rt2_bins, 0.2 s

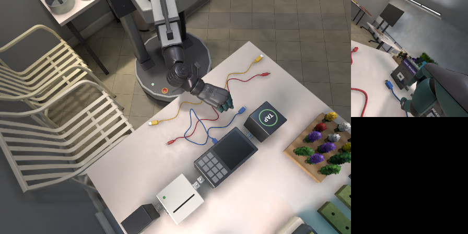R 720 -66 80, 38 23 -90, 72 54 44, 16, tips 15 23 122, 15 71 123, 6 36 87, -8 32 78, -18 32 71. Base. Camera 953 -325 906, -34 8 -94, 49 87 -10

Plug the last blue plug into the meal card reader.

0 130 132 126 141 143 109 212 128 128 128 128 128 128 128 128 128 128 128 128 128 128 128 128 128 128
